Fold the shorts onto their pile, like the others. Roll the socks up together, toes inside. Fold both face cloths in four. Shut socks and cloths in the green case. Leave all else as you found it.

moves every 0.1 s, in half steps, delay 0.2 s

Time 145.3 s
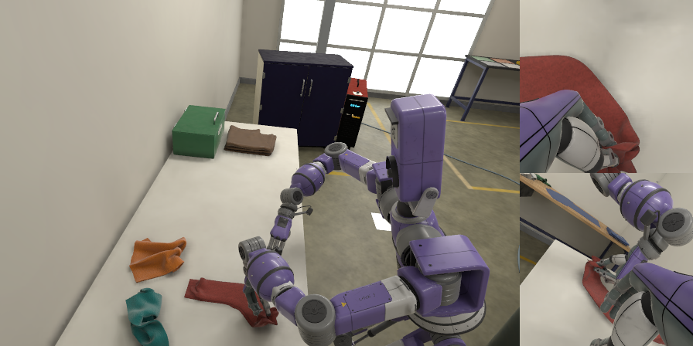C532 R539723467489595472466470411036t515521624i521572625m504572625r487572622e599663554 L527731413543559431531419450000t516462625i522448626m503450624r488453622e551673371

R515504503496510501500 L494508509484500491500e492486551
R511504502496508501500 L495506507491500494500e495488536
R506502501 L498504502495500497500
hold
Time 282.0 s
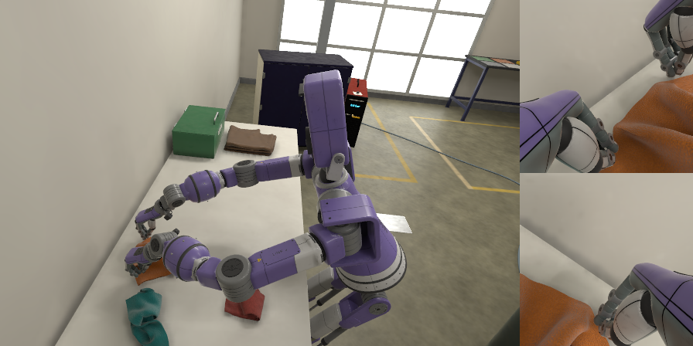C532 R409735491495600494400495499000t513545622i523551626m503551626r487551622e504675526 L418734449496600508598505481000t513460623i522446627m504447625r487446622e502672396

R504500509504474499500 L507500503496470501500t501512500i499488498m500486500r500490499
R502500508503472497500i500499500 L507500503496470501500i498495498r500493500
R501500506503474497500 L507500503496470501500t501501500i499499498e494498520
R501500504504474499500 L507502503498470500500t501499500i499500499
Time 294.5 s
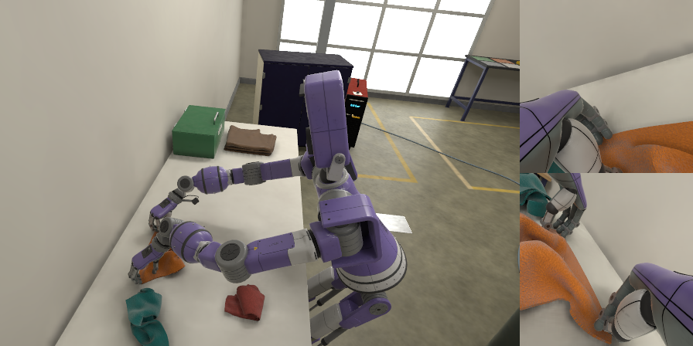C532 R417741506482597482432474431000t511551621i521544624m501551626r487547622e511685542 L421741450500600501587499549037t515480625i521428626m504427625r488427622e499677414

L498510498t500494500i500506500m500505500r500505500
L497512497t500494500i500506500m500505500r500505500
L495510497t500493499i500506499m500505500r500505500
Lt500493499i500506499m500505500r500505500
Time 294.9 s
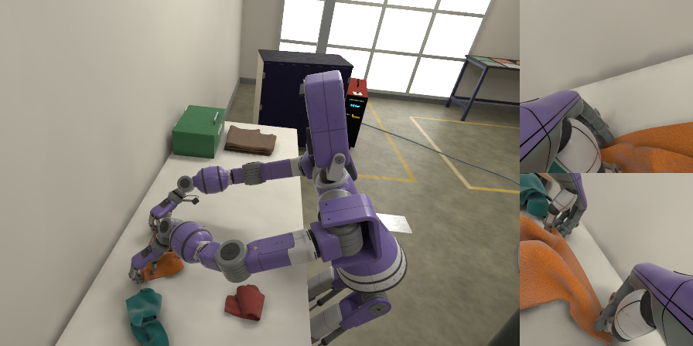C532 R417741506482597482432474431000t511551621i521544624m501551626r487547622e511685542 L420741450500600500587500549027t515475625i521434626m504434625r488433622e499677415

L495510497i500506500m500505500r500506500
L495510497498500500500t501495500m500504500r500506500
Li500504500m500504500r500506500
L498510498t501494500i500506500m500504500r500506500
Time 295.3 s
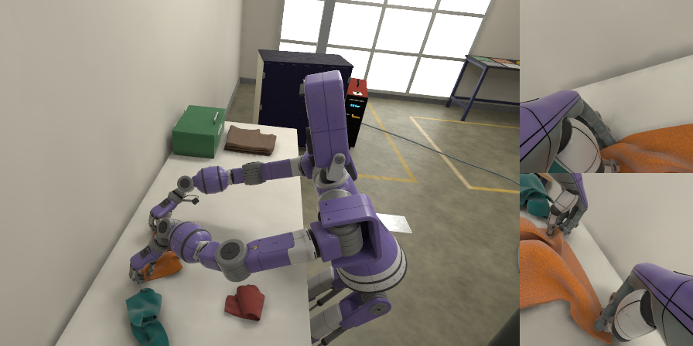C532 R417741506482597482432475431000t511551621i521544624m501551626r487547622e511685542 L419741449500600500587500549015t514470624i521441625m504440625r488440622e499677415

L495510497498500502500t501498500m500504501r500506500
L495512497i500507499m500505500r500506500
L497512497i500507499m500505500r500506499
L497510497i500507499m500506500
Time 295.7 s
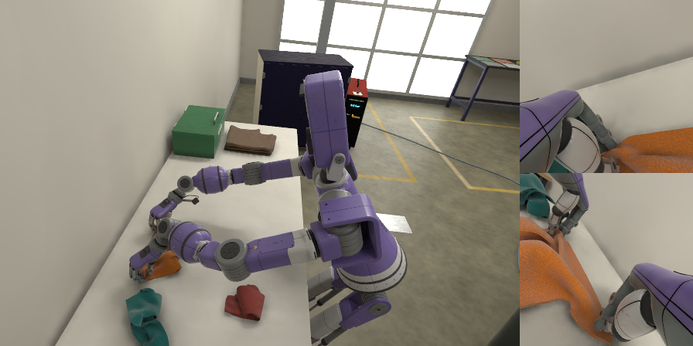C532 R418741506482597482432475431000t511551621i521544624m501551626r487547622e511685542 L418741449498600499587502549011t514471625i521446626m504445626r487448622e499677415

Lt501496499m500506500
Lt501492499i500503499m500502499
Lt502476494i499510496m500505497
Lt504463486i498517492m501508494
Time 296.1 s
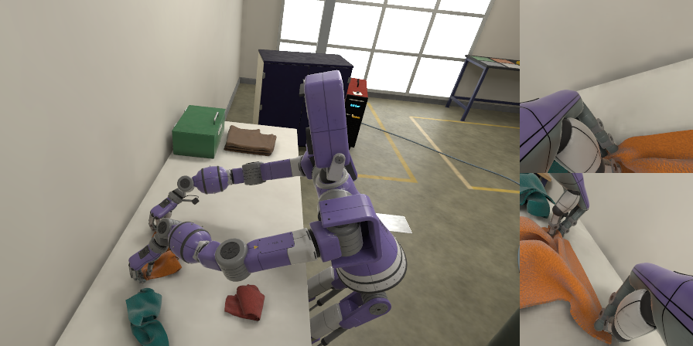C532 R417741506482597482432475431000t511551621i521544623m501551626r487547622e511685542 L418740448498600499587502549009t514474626i521451625m504450626r487452621e499677415

Lt505456480i497522489m501512494
hold
hold
Lt506461481i498522488
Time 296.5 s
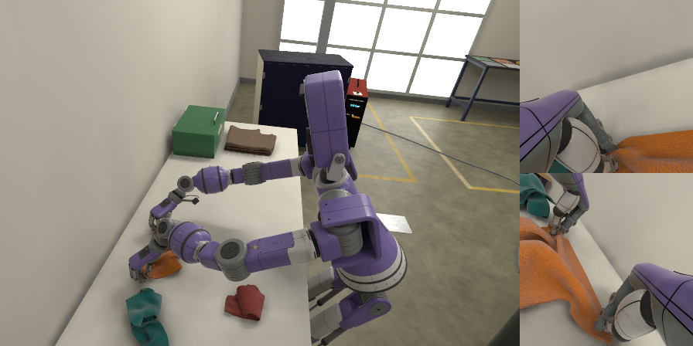C532 R417741506482597482432475431000t511551621i521544623m501551626r487547622e511685542 L418741449498600499587502548001t514467625i520451625m502450625r487453621e499677415

hold
Lt506461481
Li497523488m503512494
hold
Lt505461481
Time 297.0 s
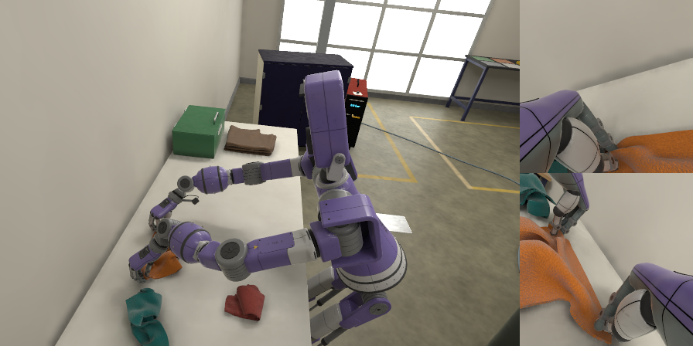C532 R417741506482597482432475431000t511551621i521544623m501551626r487547622e511685542 L418741449498600499587502549001t514466625i521451625m502450625r487453621e499677416

hold
hold
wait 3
R503506503503506495500t508525485i498484491m504488494r500501500 L498504502498504500500
R502494502503512493500t506510494i499497498m503497497r499508501 L498496502498512502500
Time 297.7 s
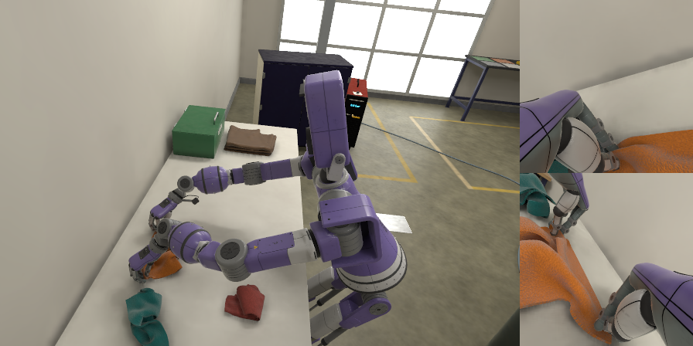C532 R417741506482597482432475431000t511551621i521544623m501551626r487547622e511685542 L418741448498600499587502549001t516466625i522451625m508450626r487453621e499677415

R502478498505520493500t503483502i501517502m501513499r499519502 L498488502500520502500
R501466494505526493500t504474503i502528502m500518499r500527501 L501480504500526502500
R500468492503530493500t504473504i501526502r500518499 L500482502500526502500
R501482494503532493500t502479502i499517501m500511500r501510498 L500488502500524500500
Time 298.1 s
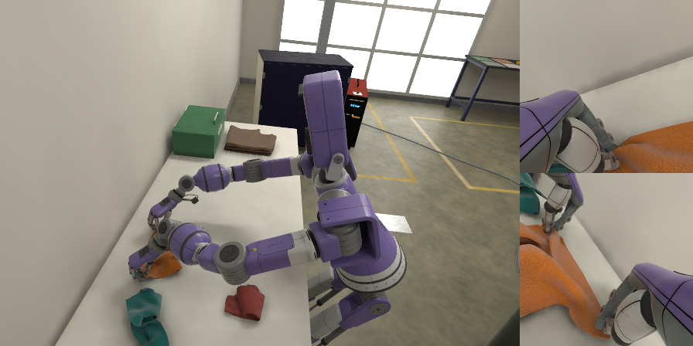C532 R418738507484598487424479438000t511548620i521549623m504559625r486560623e513684546 L418739449497600499592503539000t516466625i522451625m508450626r487453621e499677412

R501490494502532491500i499506500 L500494502500522500500
R501494494500534492500e494484501 L500494502500520500500
R501494494500534492500 L500498502500520500500
R501492496500534492500 L500496502500520500500
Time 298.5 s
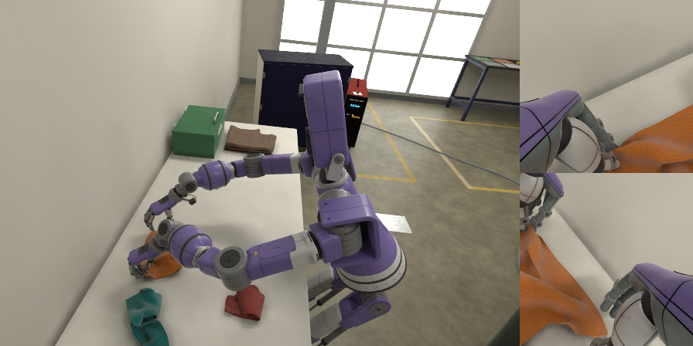C532 R418734505487599492411485456038t515520624i521574626m504574625r487575622e513680550 L418736449496600499597504523000t516466625i522451625m508450626r487453621e500676407

R503496495502534491500 L502498502500522500500
R503494495502534491500 L500496502500522502500
R503494493500532492500 L500498500500520502500
R503494495501534494500 L500498500500520500500
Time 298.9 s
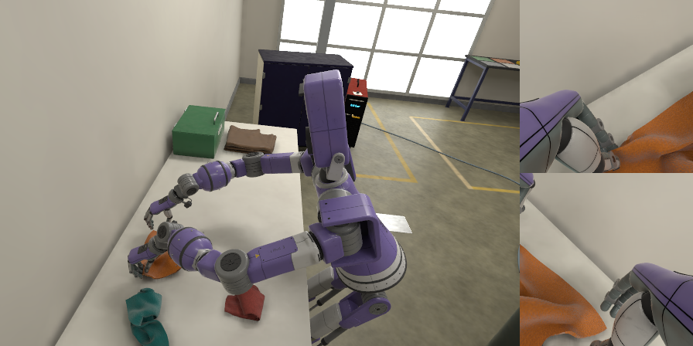C532 R419733505491600496403491479040t515520624i521574626m504574625r487575622e512678549 L418735450496600499600504508000t516466625i522451625m508450626r487453621e501675403

R503496493503534493500 L500498502502520500500
R503498493502532491500 L500498502502520502500e501492485
R503500495502528491500 L500500500500518500500
R505500495503526493500 L500498500500518500500
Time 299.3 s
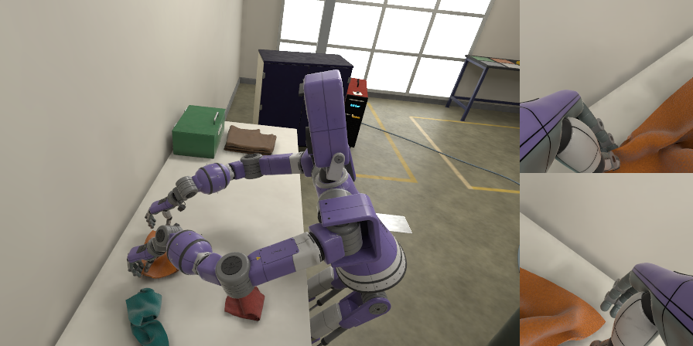C532 R419732504496600498400496503040t515520624i521574626m504574625r487575622e510678545 L418735450495600501600505494000t516466625i522451625m508450626r487453621e501675400

R503500497501520496500 L500502500500514500500
R502500498501514496500 L500502500500508500500
L500502500500504500500
R502500498500502500500 L500500500
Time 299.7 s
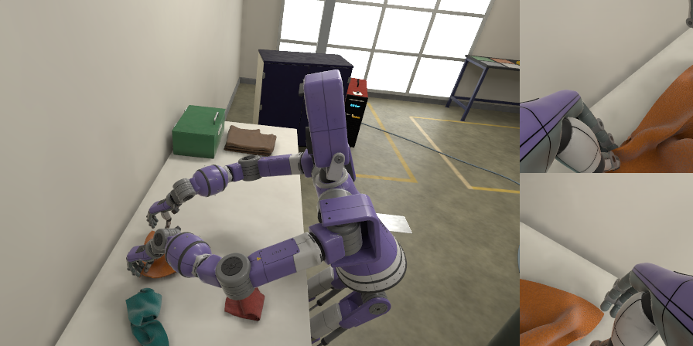C532 R420732503500600500402500520040t515520624i521574626m504574625r487575622e508677540 L418735450495600501598505482000t516466625i522451625m508450626r487453621e502673398

L500500500
R500502502
hold
R498502498500502500500
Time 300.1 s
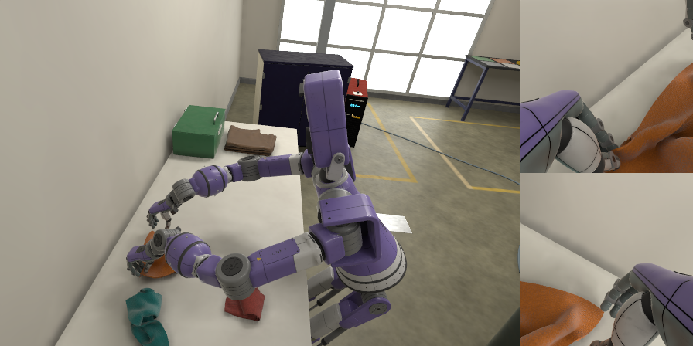C532 R420732503500600500402500522040t515520624i521574626m504574625r487575622e507677539 L418735450495600501598505481000t516466625i522451625m508450626r487453621e502673398

R492502491500508500500 L500500500500504500500
R487504486500514500500 L500500500500508500500
R485508485500520500500 L500500498500510500500
R485514489500522500500 L500500498500512500500
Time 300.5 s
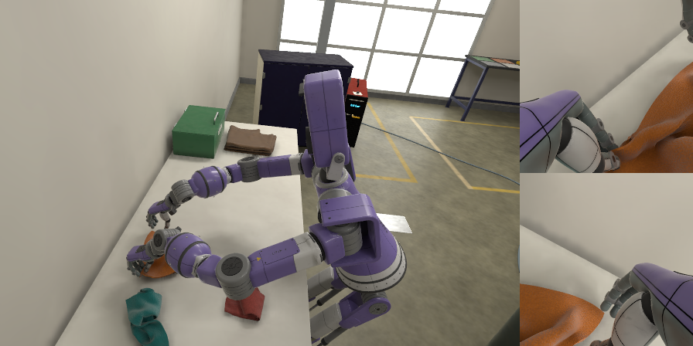C532 R419732502501600500403501526040t515520624i521574626m504574625r487575622e507677538 L418735450495600501598505479000t516466625i522451625m508450626r487453621e502673398

R490520490500522500500 L500500498500512500500
R495524495502516500500 L500500498500510500500
R500526498502508500500 L500500498500508500500
R500524500 L500500500500506500500
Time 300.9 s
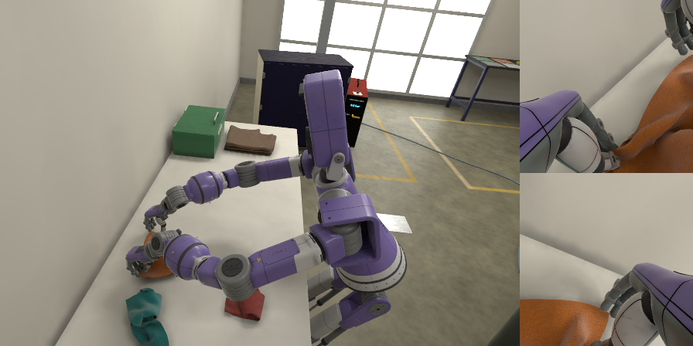C532 R417735499501600499408501540040t515520624i521574626m504574625r487575622e505677528 L418735450495600501596505472000t516466625i522451625m508450626r487453621e502673397

R500518500
R500512500 L500500500500502500500
hold
hold
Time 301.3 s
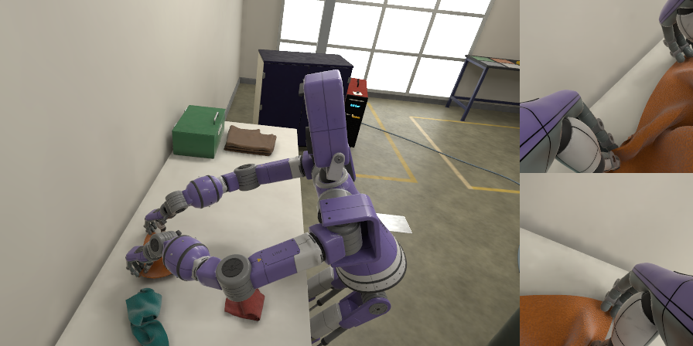C532 R417740499501600500409501542040t515520624i521574626m504574625r487575622e505679525 L418735450495600501595505468000t517466625i522451625m508450626r487453621e502673397

hold
R500502500
R500506500
R500508500
R500510500
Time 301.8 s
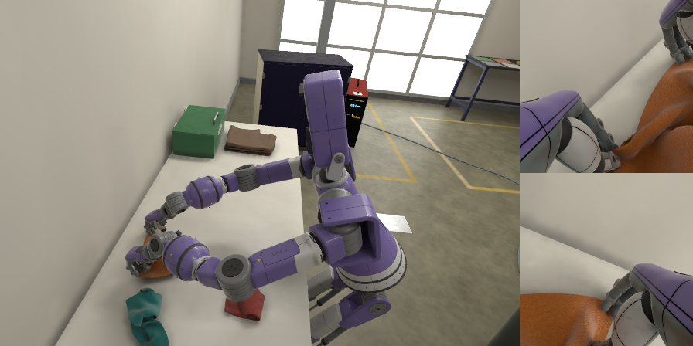C532 R417740499501600500409501542040t515520624i521574626m504574625r487575622e505679524 L418735450495600501595505468000t517466625i522451625m508450626r487453621e502673397

R500510500 L500500500
hold
Rt500500501m501501501
R502510500
Ri500501500m501502501
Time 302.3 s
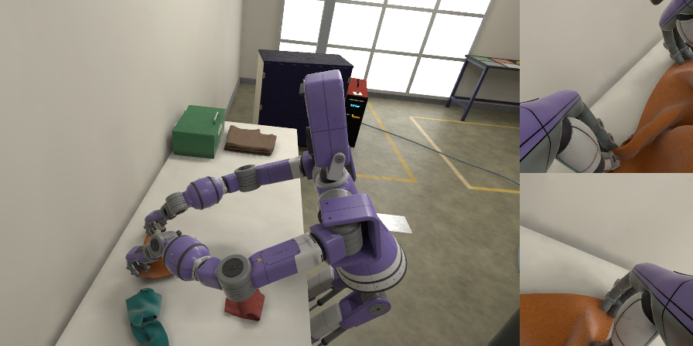C532 R416741499500600500409500542039t515519624i521574625m504573625r487575622e505679524 L418735450495600501595505468000t517466625i522451625m508450626r487453621e502673397

hold
Ri500501500m500502501
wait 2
R500508500t500506499i500496500m500495500r500495500
hold
Rt500506500i500496500m500495500r500495500
R502508500500500500500i500496500m500495500r500495500
Rt500504500i500496500r500495500
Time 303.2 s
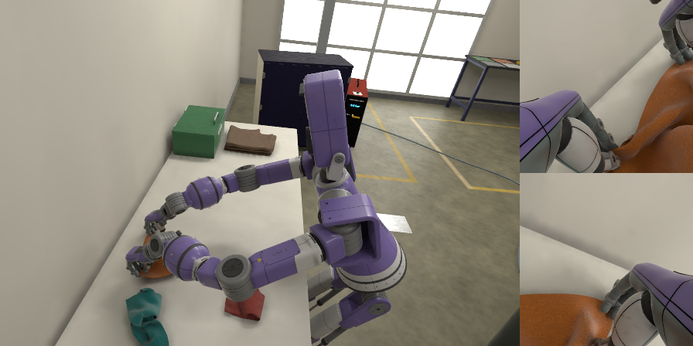C532 R416741499500600500409500542031t515524624i521571625m504569625r487570622e505679524 L418735450495600501595505468000t517466625i522451625m508450626r487453621e502673397

R502510502t501505500i500496500m500495500r500495500
R502510502500500500500t501505500i500496500m500496500r500495500
Rt501505500i500496500m500496500r500495500
Rt500505500i500495500m500496500r500495500
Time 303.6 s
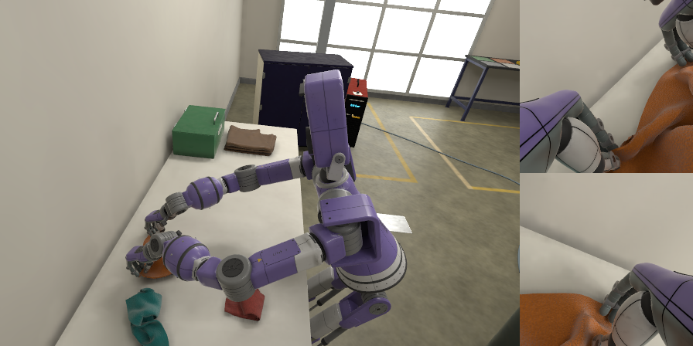C532 R416741499500600500409500542023t514527625i521567625m504564625r487564622e505679524 L418735450495600501595505468000t517466625i522451625m508450626r487453621e502673397

R500510502500500502500t500506500i500495500m500496500r500495500
Rt500506499i500495500m500496500r500495500
R502510502502502502500t501506499i500495500m500496500r500494500
Rt501506500i500495500m500496501r500494500
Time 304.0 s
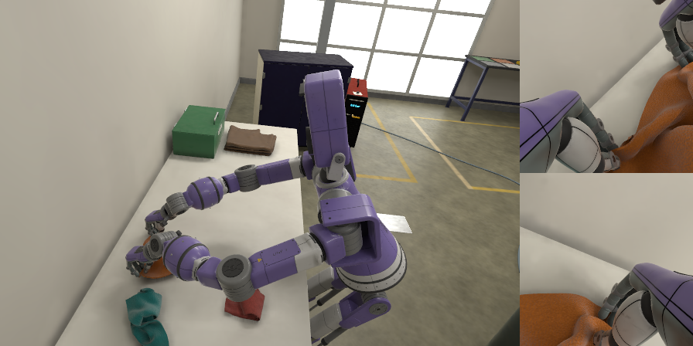C532 R416741499499600500409499541013t514532625i521561625m504559625r487558622e505680525 L418735450495600501595505468000t517466625i522451625m508450626r487453621e502673397

R502508502502500502500i500494500m500496500r500494500
Rt501501500i500493500m500495500r500494500
Ri500492499m500494500
Ri500490498
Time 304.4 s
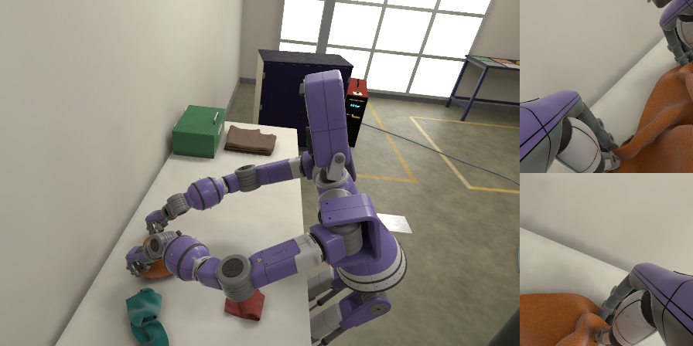C532 R417740499497600501409497542007t515535625i521558627m504555626r487551622e505680525 L418735450495600501595505468000t517466625i522451625m508450626r487453621e502673397

Ri500494498m500494499
Rt501511497i499492497m500497498
Rt503525491i498486494m500494496
Rt505537483i497478490m501491494
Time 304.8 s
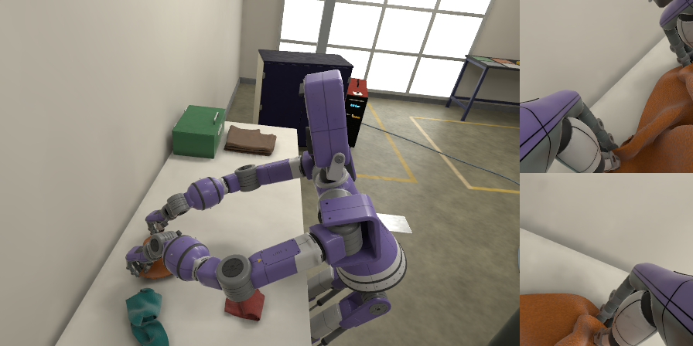C532 R416740499497600501409497542005t515532625i522553626m504551626r487547622e506680525 L418735450495600501595505468000t517466625i522451625m508450626r487453621e502673397

Rt506539481i498477489m501489494
hold
hold
Ri498478489
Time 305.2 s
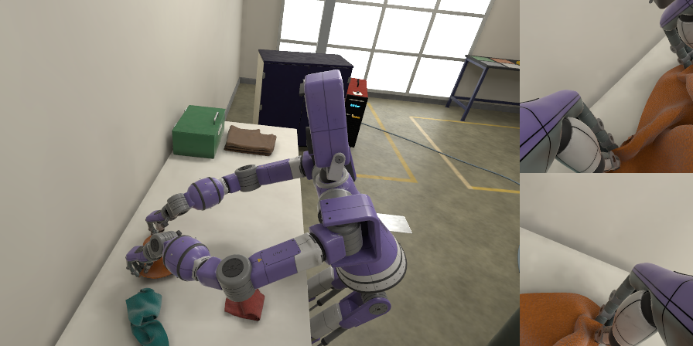C532 R417741499497600501409497542001t514535625i521551626m506552625r487547622e506680525 L418735450495600501595505468000t517466625i522451625m508450626r487453621e502673397

R500506502 L500498500
R505494503500496500500t505538481 L502488498500498500500
R509478502500492502500 L505476497500494500500
R511458504501486504500 L511460494500490502500
R515442503501482504500t505538481 L517448492500486502500
R517436504501480504500 L517444492500484502500
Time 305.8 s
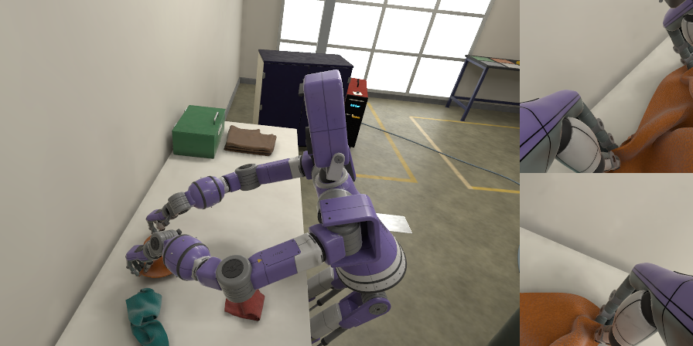C532 R417739499497600501408497539001t515535625i521551626m506552626r487547622e506680529 L418732449495600501595505470000t517466625i522451625m508450626r487453621e502672395

R520436506502480502500 L518446496500486502500e502472479
R520438508500482502500 L518444498500488502500
R522438506501486504500 L520444500500490502500
R526440507501488504500e510476545 L520446500501490504500
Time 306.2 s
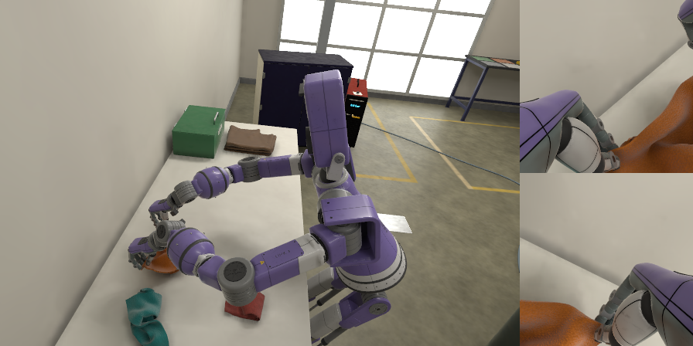C532 R421726500494600502404494526001t515536625i521551626m506552626r487547622e508677540 L422721448493600501598507480000t516466625i522451625m508450626r487453621e503668390

R528440508501488504500 L523448501501492504500
R529442510500488502500i497477489 L523448501501492504500
R529440510500490502500 L521446502501492504500
R529442510500490502500 L521446502500492502500
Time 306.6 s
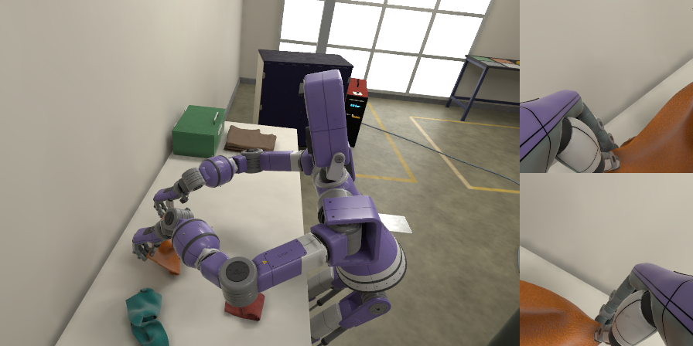C532 R426713502490600502402490517001t515536625i521551626m506552626r487547622e510673549 L426710448490599501599510487000t516466625i522451625m508450626r487453621e504663386

R527444511501488504500m499487494 L519446502500492502500e499472494
R521440514501490504500 L515444505501492504500e497470497
R517438513500492502500 L511444506
R514436516498494502500 L510442508498498502500
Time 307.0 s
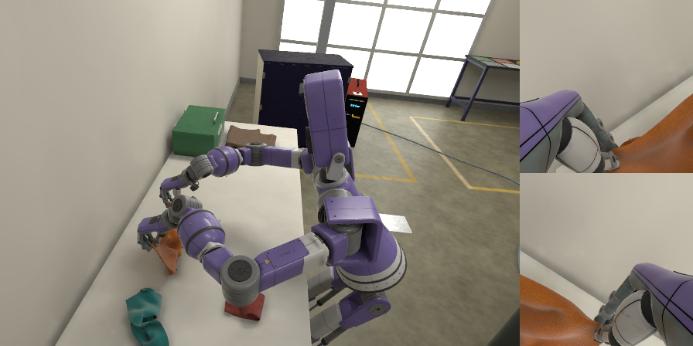C532 R432701504487599501401487509001t516535625i522551626m508551626r487547622e513669557 L430698448487599501599513493000t516466625i522451625m508450626r487453621e504659384

R510438518t504539480e506466519 L509444512498500502500
R508438521500500502500 L506446519500500502500
R507438523501500504500 L504446520500500502500
R503446522 L502450520
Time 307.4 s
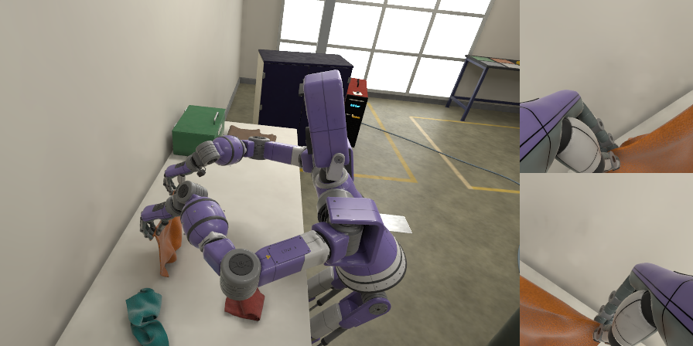C532 R435688507485599500401485505001t516535625i522551626m509551626r487547622e514663562 L432686450485599501599515495000t516466625i522451625m508450626r487453621e504653384

R500454520 L500458518500500502500
R499464516 L499470515
R501476512500500502500 L500478510
R499486506500500502500 L499488506
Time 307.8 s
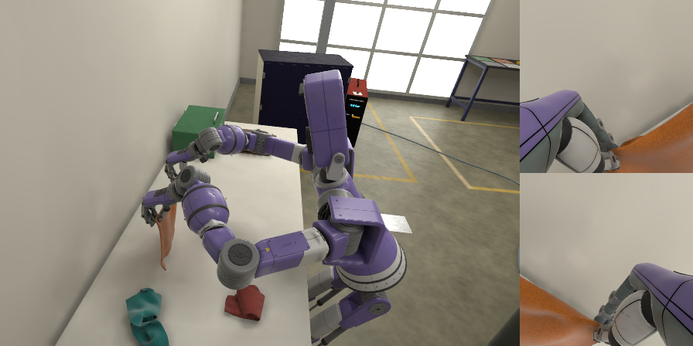C532 R435676512483599501402483505001t516535625i522551626m509551626r487547622e515658564 L433676454483599501598517495000t516466625i522451625m508450626r487453621e502649388

hold
hold
hold
hold
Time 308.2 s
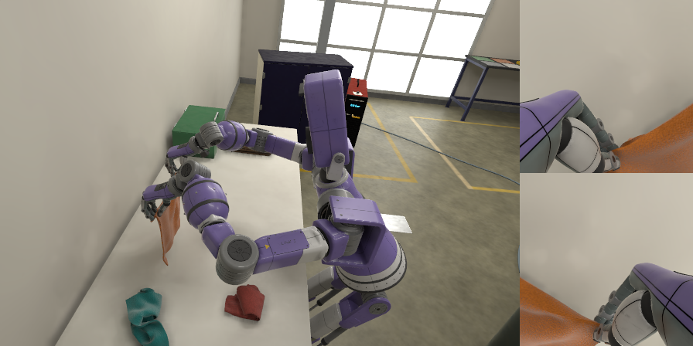C532 R435673514483598501402483505001t516535625i522551626m509551626r487547622e516657565 L433673456483599501598517495000t516466625i522451625m508450626r487453621e501648389

hold
hold
hold
hold
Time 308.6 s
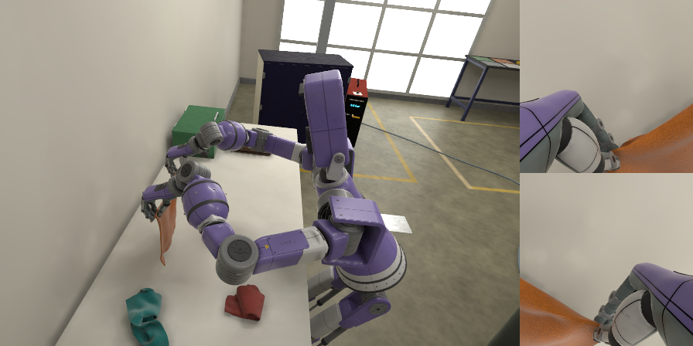C532 R435673513483598501402483505001t516535625i522551626m509551626r487547622e515657565 L433673456483599501598517495000t516466625i522451625m508450626r487453621e501648389

hold
hold
hold
hold
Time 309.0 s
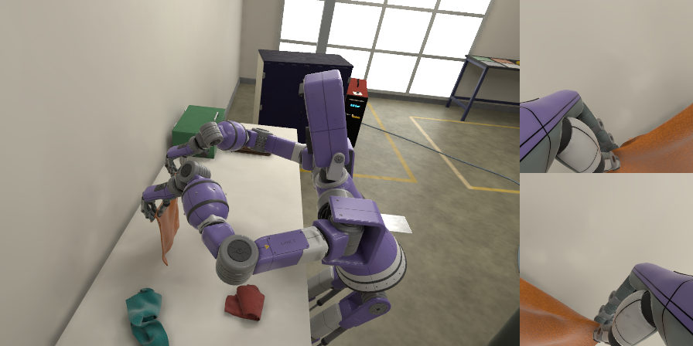C532 R435673513483598501402483505001t516535625i522551626m509551626r487547622e515657565 L433673456483599501598517495000t516466625i522451625m508450626r487453621e501648389

hold
hold
hold
hold
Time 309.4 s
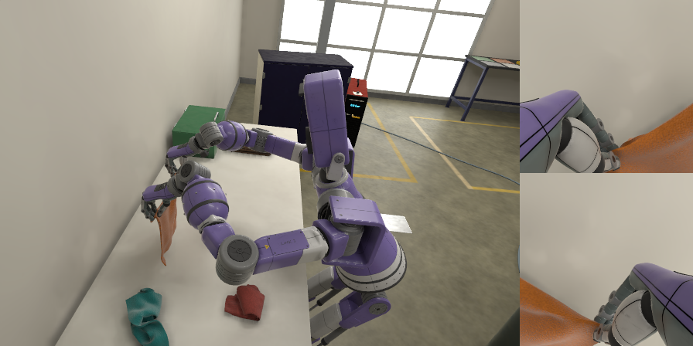C532 R435673513483598501402483505001t516535625i522551626m509551626r487547622e515657565 L433673456483599501598517495000t516466625i522451625m508450626r487453621e501648389

hold
hold
hold
hold
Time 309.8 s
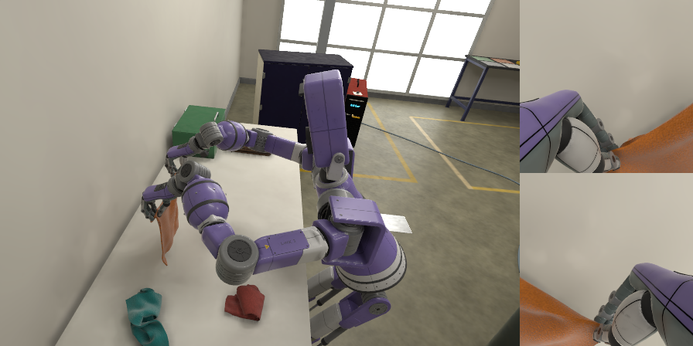C532 R435673513483598501402483505001t516535625i522551626m509551626r487547622e515657565 L433673456483599501598517495000t516466625i522451625m508450626r487453621e501648389

hold
hold
hold
hold
